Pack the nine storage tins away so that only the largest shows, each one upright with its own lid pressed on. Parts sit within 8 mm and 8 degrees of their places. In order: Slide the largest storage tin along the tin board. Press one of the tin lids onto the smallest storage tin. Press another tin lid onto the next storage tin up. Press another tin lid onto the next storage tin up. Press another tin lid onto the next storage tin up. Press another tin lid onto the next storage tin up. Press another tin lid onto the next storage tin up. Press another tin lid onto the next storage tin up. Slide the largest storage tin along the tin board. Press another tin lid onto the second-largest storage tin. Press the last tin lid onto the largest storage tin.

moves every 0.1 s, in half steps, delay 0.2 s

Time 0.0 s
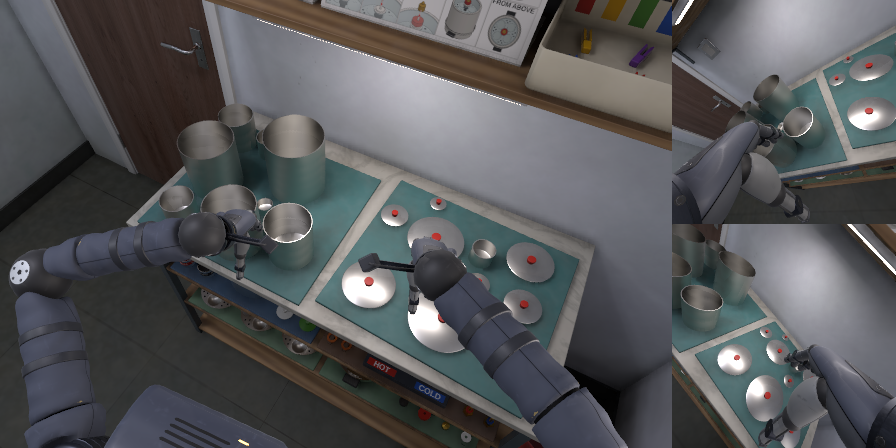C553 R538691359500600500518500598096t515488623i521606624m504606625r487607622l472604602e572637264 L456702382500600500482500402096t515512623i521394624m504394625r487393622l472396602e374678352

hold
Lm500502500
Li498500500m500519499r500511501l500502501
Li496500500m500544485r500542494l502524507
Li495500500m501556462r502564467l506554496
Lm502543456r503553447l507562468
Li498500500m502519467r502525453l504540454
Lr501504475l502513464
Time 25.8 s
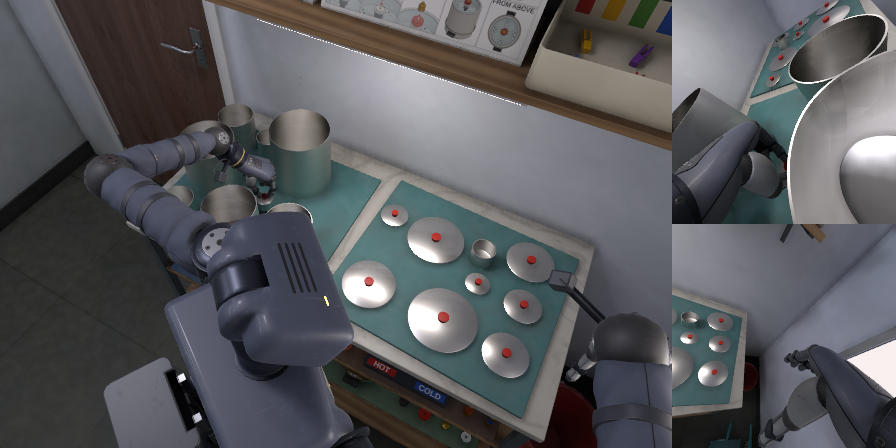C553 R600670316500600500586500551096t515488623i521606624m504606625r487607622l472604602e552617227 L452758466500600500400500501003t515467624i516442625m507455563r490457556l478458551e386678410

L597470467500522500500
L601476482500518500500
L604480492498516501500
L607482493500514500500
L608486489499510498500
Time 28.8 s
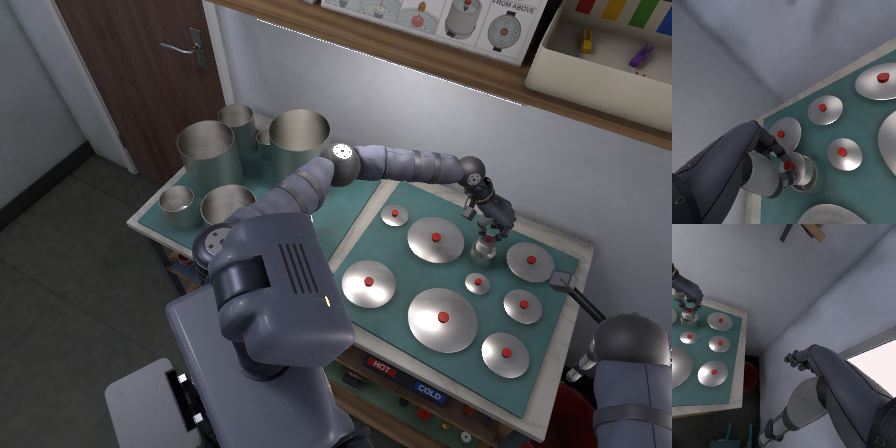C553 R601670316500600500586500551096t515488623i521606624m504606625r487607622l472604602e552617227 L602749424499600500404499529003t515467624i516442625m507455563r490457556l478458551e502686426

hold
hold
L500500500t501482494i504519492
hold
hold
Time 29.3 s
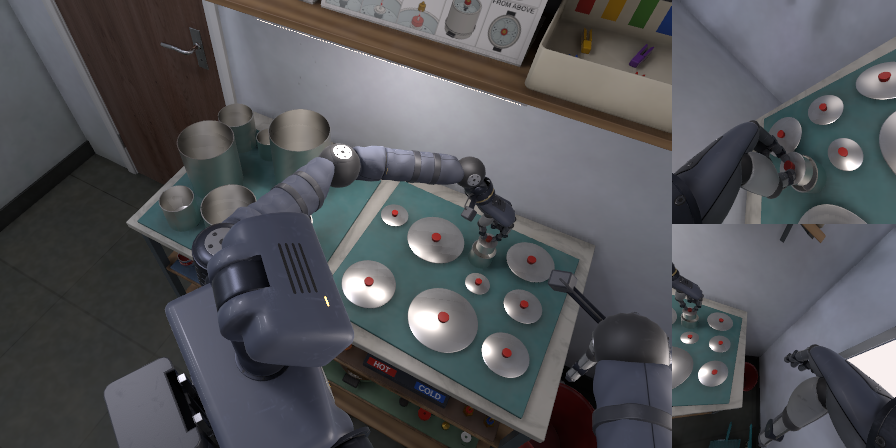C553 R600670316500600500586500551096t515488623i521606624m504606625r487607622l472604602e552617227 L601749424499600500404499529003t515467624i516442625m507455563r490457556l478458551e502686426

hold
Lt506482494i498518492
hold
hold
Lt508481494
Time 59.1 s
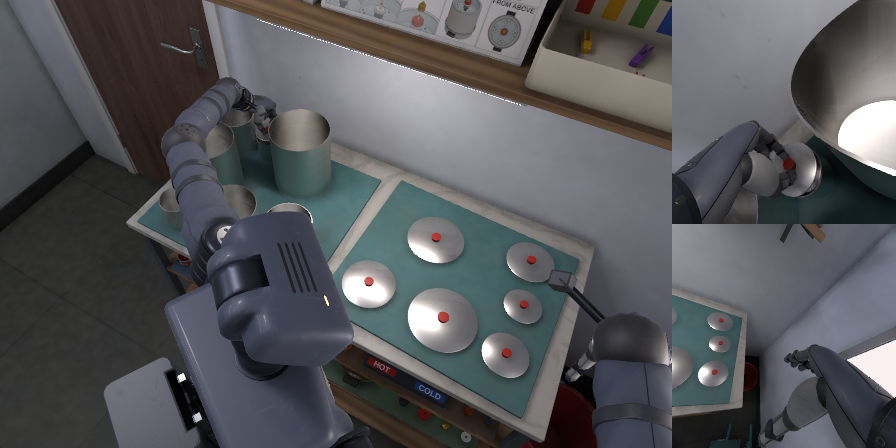C553 R600670316500600500586500551096t515488623i521606624m504606625r487607622l472604602e552617227 L447751529500600500438500421005t516467624i516439625m507455563r490457556l478458551e417682436

L499500498497502497500t500491498i501508498
L498502494494502494500
L500504494496500493500i501509497
L499508498
L500510500
L500510500
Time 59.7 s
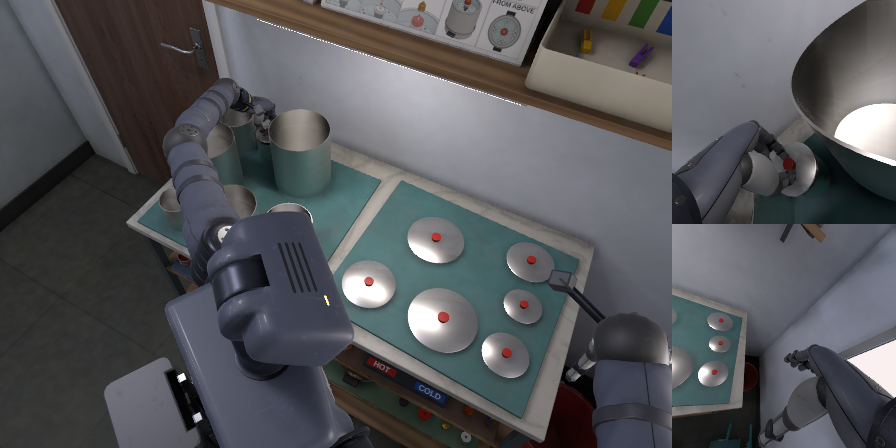C553 R600670316500600500586500551096t515488623i521606624m504606625r487607622l472604602e552617227 L447752528504600497438500422005t515467624i516438625m507455563r490457556l478458551e418682436

L500510500
L500510500
L499512498
L499512498t501490497i501510497
L502518499t501488496i502513496
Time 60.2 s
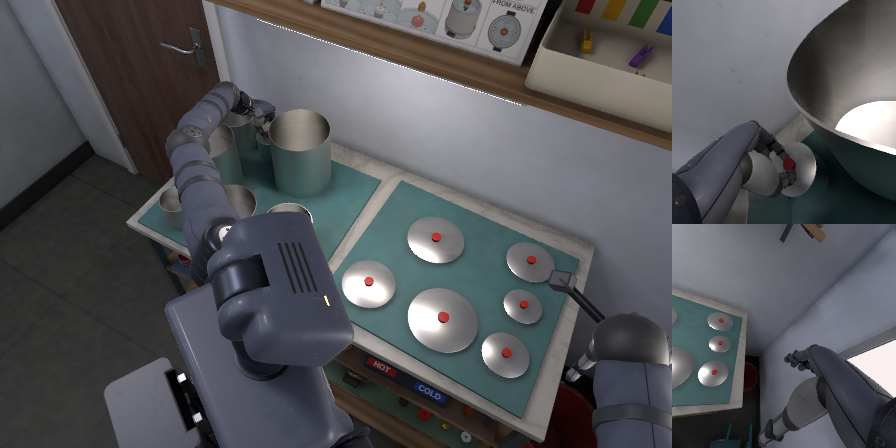C553 R600670316500600500586500551096t515488623i521606624m504606625r487607622l472604602e552617227 L447754528504600498438501422005t515467624i516438625m507455563r490457556l478458551e419683437

L503522501t502486495i503515495
L503526501t502484494i503517494
L502530499t502482493i503519493
L502534499t502480492i503521492
L503538501
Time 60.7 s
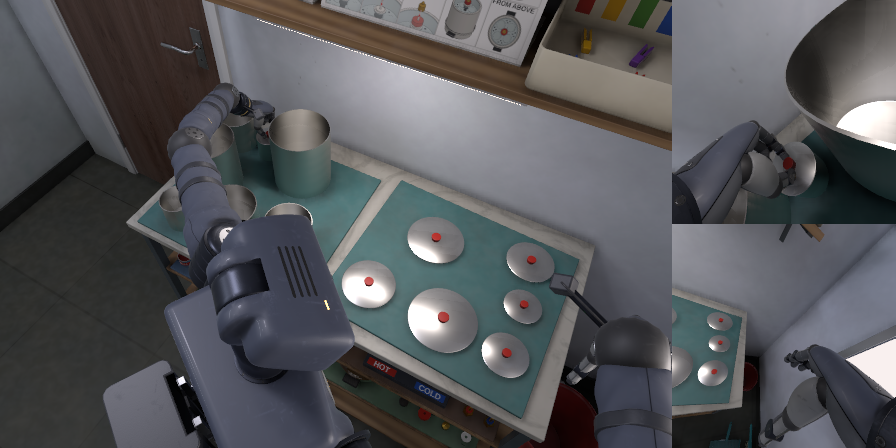C553 R600670315500600500586500551096t515488623i521606624m504606625r487607622l472604602e552617227 L447754527505600498438502421005t515466624i516438625m507455563r490457556l478458551e420684437

L503542501t502480493
L503548501
L499510511498500501500
hold
R498498513 L499512509
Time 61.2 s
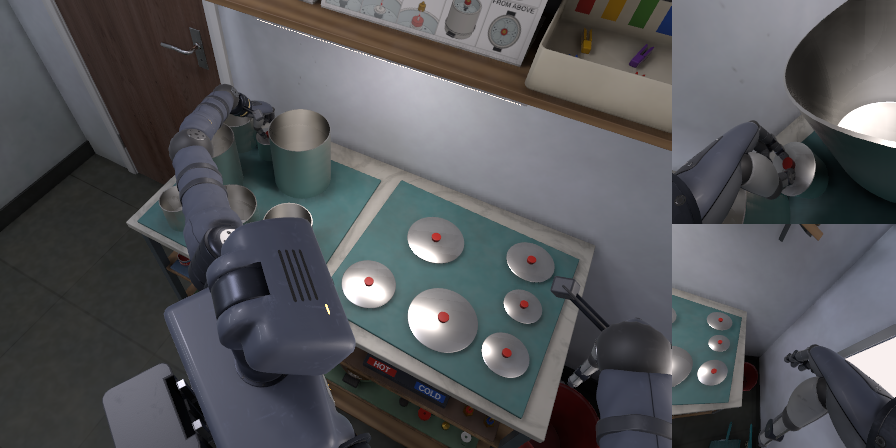C553 R601671314500600501586500551096t515488623i521606624m504606625r487607622l472604602e552617227 L447754527505600498438502421004t515466623i515438625m507455563r490457556l478458551e421685437

hold
hold
hold
L499502503
L499490503
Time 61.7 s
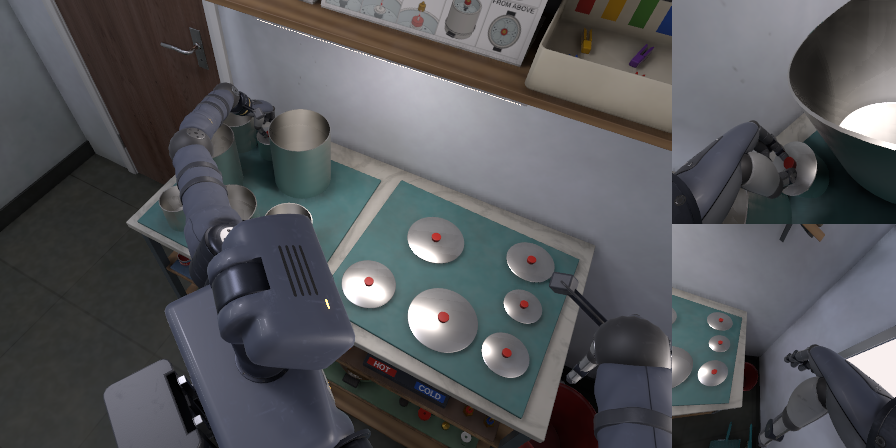C553 R601670315500600500586500551096t515488623i521606624m504606625r487607622l472604602e552617227 L447754528506600498439502421004t517466624i515439625m507455563r490457556l478458551e420685437

L499476503
L498466501t501487495i503514495
L501474496t501492498i502508498m500499499
hold
L500496500t501490497i501510497
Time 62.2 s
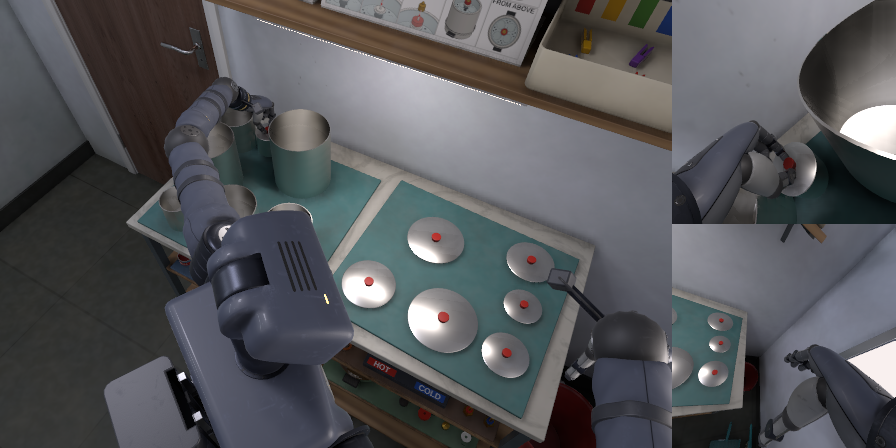C553 R600670316500600500586500551096t515488623i521606624m504606625r487607622l472604602e552617227 L446750529505600498439502421005t516467624i516439625m507455563r490457556l478458551e418682436

Lt501488496i501512496
Lt502485495i502515495m500500501
Lt502484495i502517494
Lt502482494i503519493
Lt502479493i503521492
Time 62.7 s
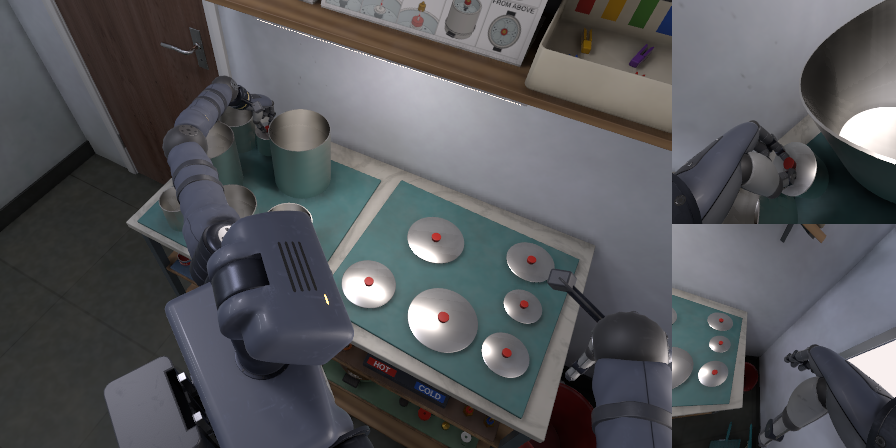C553 R600670316500600500586500551096t515488623i521606624m504606625r487607622l472604602e552617227 L446749529505600498439502421005t517467624i516439625m507455563r490457556l478458551e418682436

hold
Lt502479492
hold
hold
L511482501500490500500
L520464504500480500500
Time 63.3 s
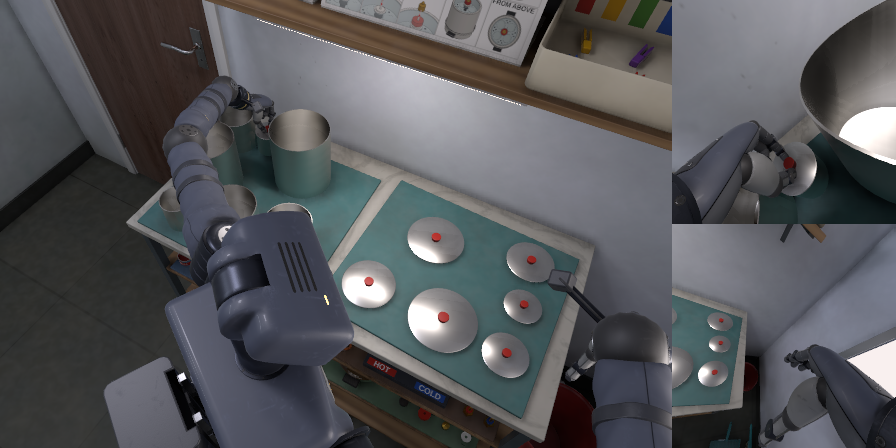C553 R600670316500600500586500551096t515488623i521606624m504606625r487607622l472604602e552617227 L446749529505600498439502421004t517466624i515439625m507455563r490457556l478458551e418682436

L521444506500474500500
L516432505500468500500
L506420500500464500500
L494412496502462499500
L482408485502462499500
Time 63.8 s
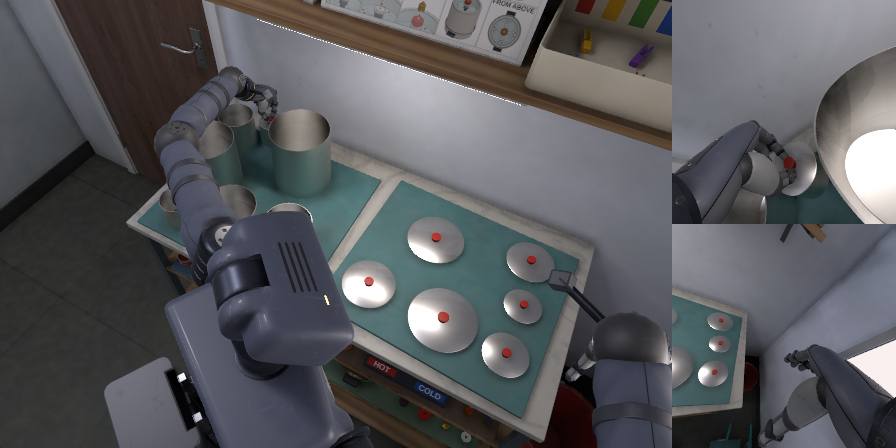C553 R600670316500600500586500551096t515488623i521606624m504606625r487607622l472604602e552617227 L451737530506600499457501410004t517466624i515438625m507455563r490457556l478458551e413677434

L473408475500462500500
L461412464500462500500
L454418456499464498500
L447426446497464499500e452488461
L444434438498462501500e453488458
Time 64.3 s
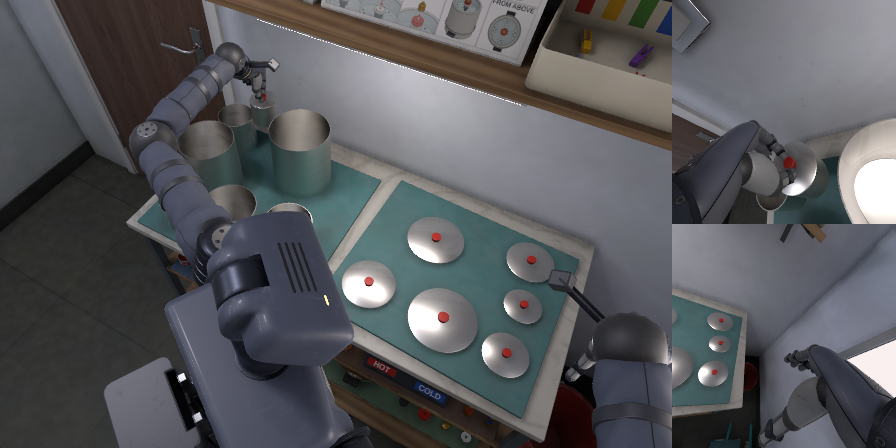C553 R600670316500600500586500551096t515488623i521606624m504606625r487607622l472604602e552617227 L444713524506600502491503400004t517466624i515438625m507455563r490457556l478458551e401671426

L441444433498462501500
L440452429498464501500
L436460424497464499500
L435466420497464499500
L434474418498464501500
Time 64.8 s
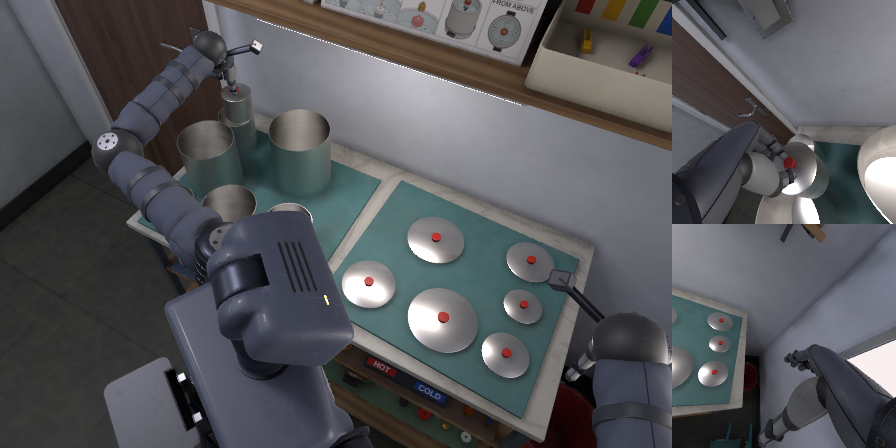C553 R600670316500600500586500551096t515488623i521606624m504606625r487607622l472604602e552617227 L428697507505600504526503403004t517466624i515438625m507455563r490457556l478458551e388667412

L434482418498464501500
L434492418497464499500
L434502418497464499500
L436512418497464499500e469502430
L439522421497464499500
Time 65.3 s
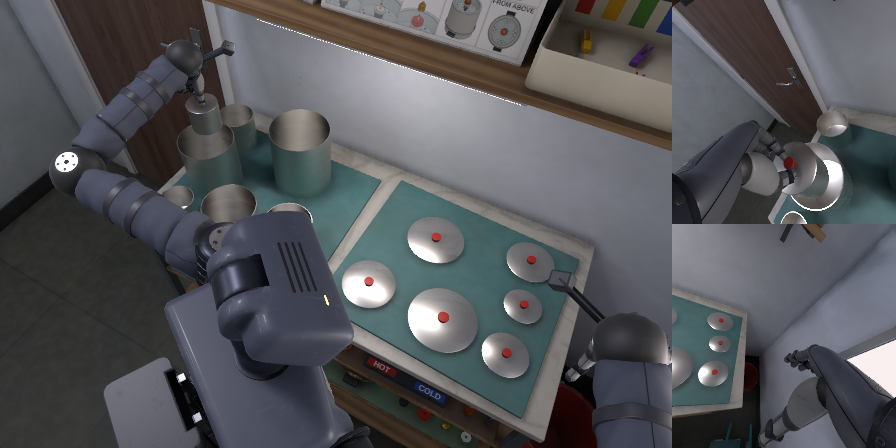C553 R600670316500600500586500551096t515488623i521606624m504606625r487607622l472604602e552617227 L410692485504600506557503418004t517466624i515438625m507455563r490457556l478458551e377663394

L444536430497464499500i504522491
L450550436496462501500
L461566450496462501500
L471580463498464501500
L477592474500466500500
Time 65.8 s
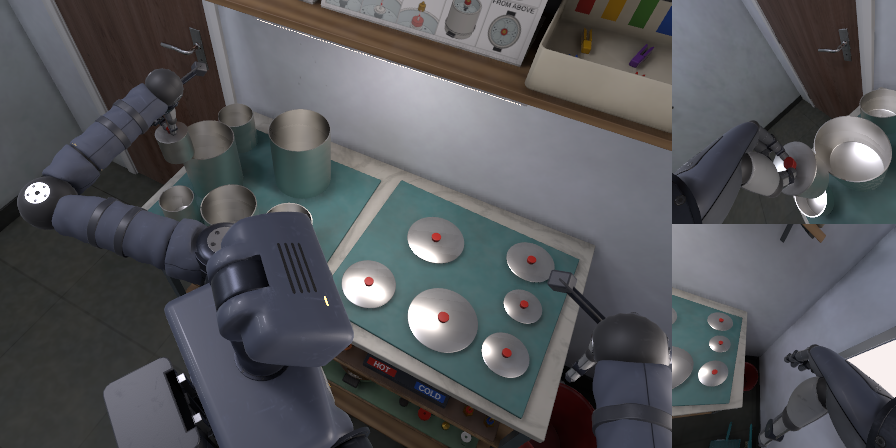C553 R600670316500600500586500551096t515488623i521606624m504606625r487607622l472604602e552617227 L395702466502600506581502442004t517466624i515439625m507455563r490457556l478458551e372664379

L483594480500468500500e497524505
L486582483498474501500e499524511
L489564487498480501500
L495534491
L499510496500496500500
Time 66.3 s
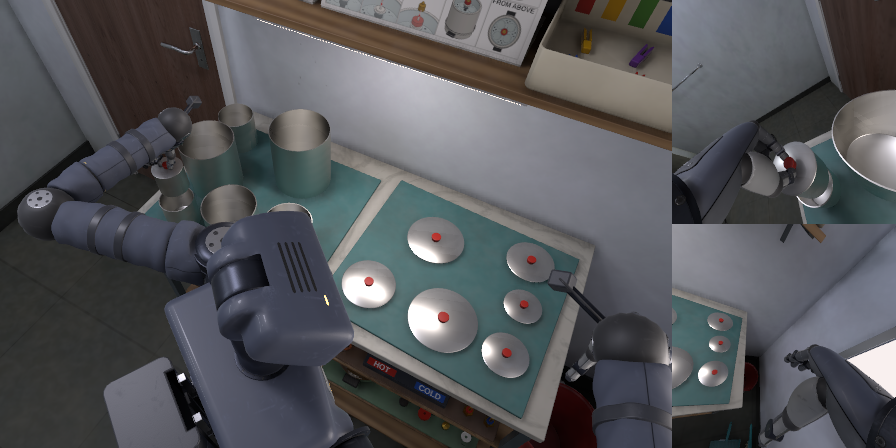C553 R600670316500600500586500551096t515488623i521606624m504606625r487607622l472604602e552617227 L389725459500600506594502467004t517466624i515439625m507455563r490457556l478458551e372670379

hold
hold
hold
hold
L503500495
L505504488502500499500
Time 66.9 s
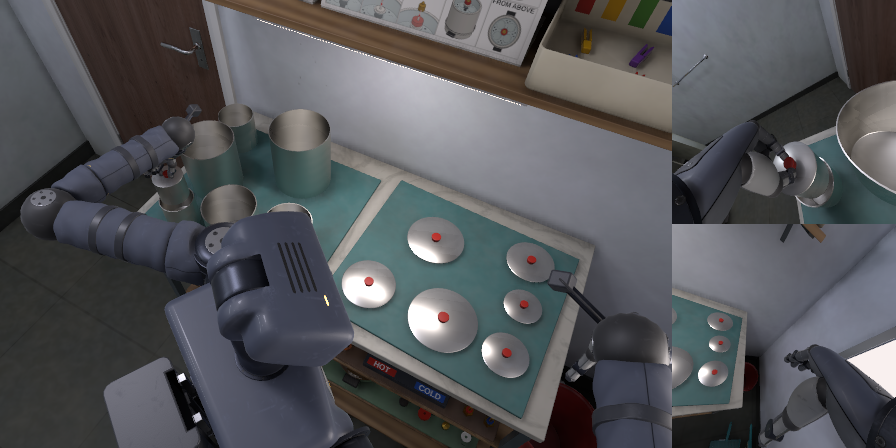C553 R600670316500600500586500551096t515488623i521606624m504606625r487607622l472604602e552617227 L389728459500600506596502471004t517466624i515439625m507455563r490457556l478458551e372670379

L503508491
L501514496
L500526500
L501538502
L501552502
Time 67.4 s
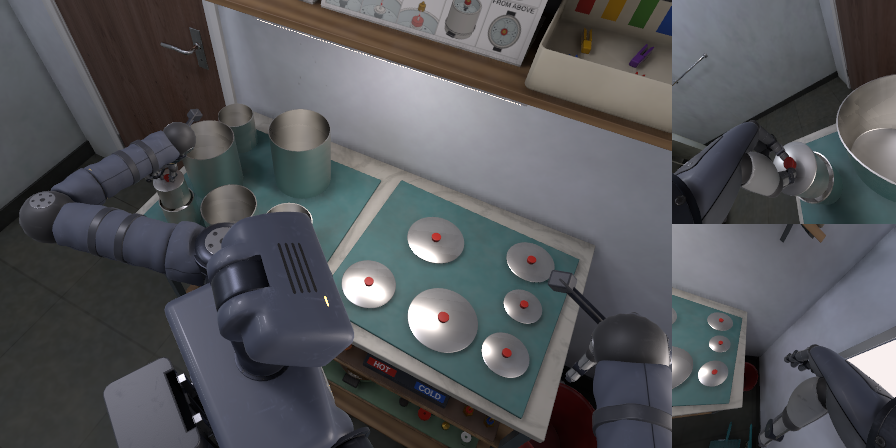C553 R600670316500600500586500551096t515488623i521606624m504606625r487607622l472604602e552617227 L390732457500600506596502471004t517466624i515439625m507455563r490457556l478458551e371671379

L500560500t503480492
L499560498
L502556499e501524510
L500546500e501518508
L500534500e501514508
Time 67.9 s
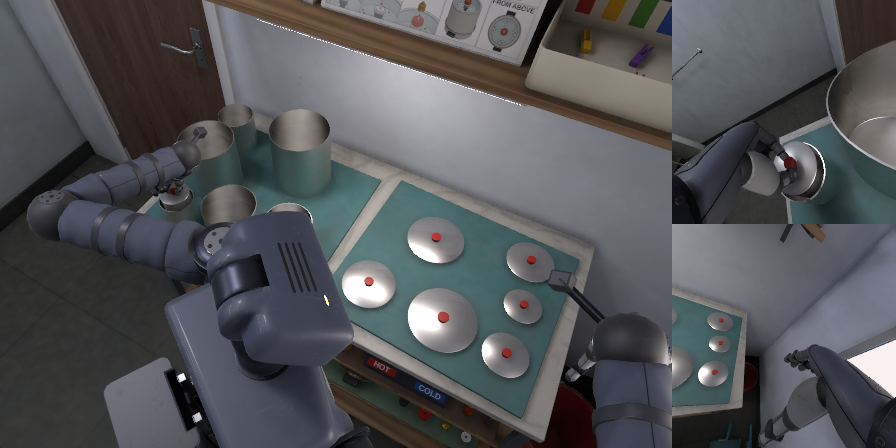C553 R600670316500600500586500551096t515488623i521606624m504606625r487607622l472604602e552617227 L390747457500600506596501470004t519466624i515439625m507455563r490457556l478458551e372675382

L499520498t500480493e501504504
L502512499t500485495i503517494
Lt500495498i501506498
L500500500t500501500i500499500
Lt500502500i500498500
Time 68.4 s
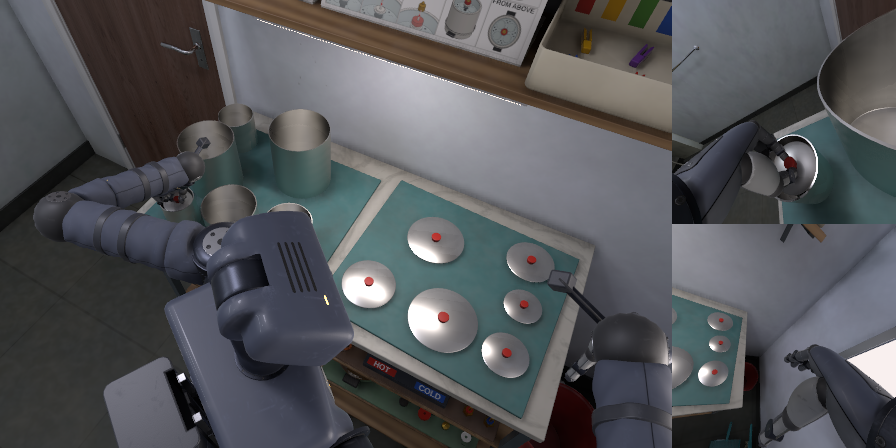C553 R600670316500600500586500551096t515488623i521606624m504606625r487607622l472604602e552617227 L390753457500600506596502470005t519466624i515439625m507455563r490457556l478458551e372677383

L499500498t500502500i500497500
hold
hold
L500490500t500501500i500501500r500500501
L500478500t498502500i499500500m500500502r500502503l500500503
L500462500t497502500m500503505r500502506l500501503
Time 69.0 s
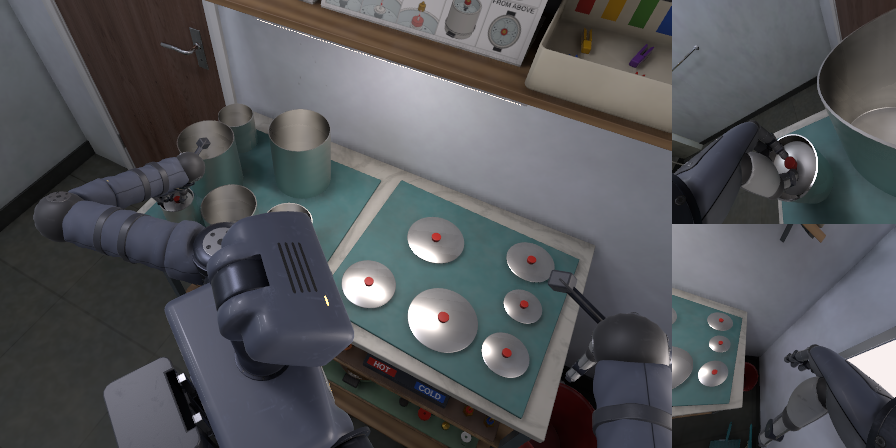C553 R600670316500600500586500551096t515488623i521606624m504606625r487607622l472604602e552617227 L390753457500600506596502471009t519469624i515435625m507454563r490457556l478458551e372676383

L504450501500502500500t497506500i500496500m500502508r500500505l501502506
L528436502500508500500i500496500m500501505r500500503l501501503
L551426503500516500500m500500503r500500502l500500503
L576432503498524501500t499502500m500500502r500500502l500500502e505490517
L591442502498528501500r500500502
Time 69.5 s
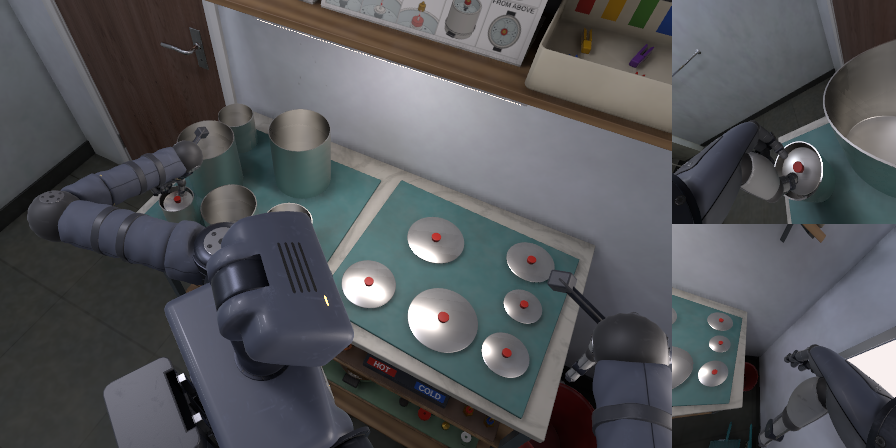C553 R600670316500600500586500551096t515488623i521606624m504606625r487607622l472604602e552617227 L393740458501600507594502467015t516475624i515432625m507457570r490459562l479460556e372672382

L599456502500532500500m499500502r500500502
L602470499500536500500m499500502l501500501
L608482495500536500500m500500502
L608492491498536501500r500501501e522510556
L608500491497536499500m500499502l500501501
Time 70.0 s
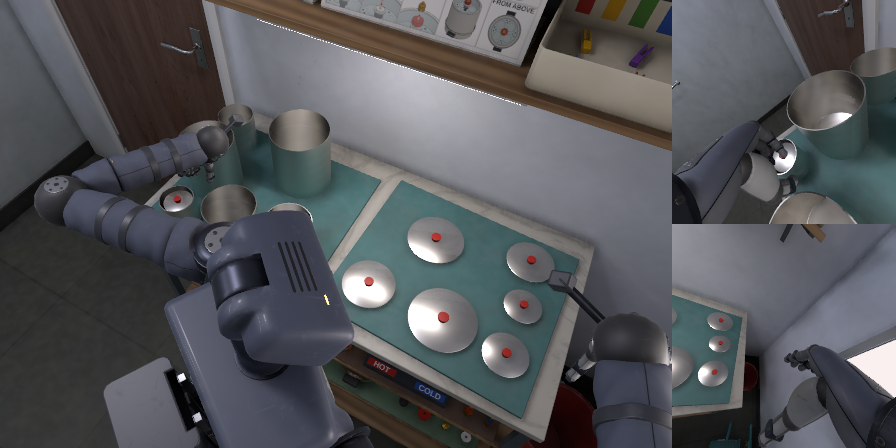C553 R600670316500600500586500551096t515488623i521606624m504606625r487607622l472604602e552616227 L419727458502600506581502441017t515476624i515431625m506457572r490459565l479460559e376670392

L608506491499536498500r500501501
L608510489500536500500
L607512487500536500500
L609512486500536500500
L608514484498536501500
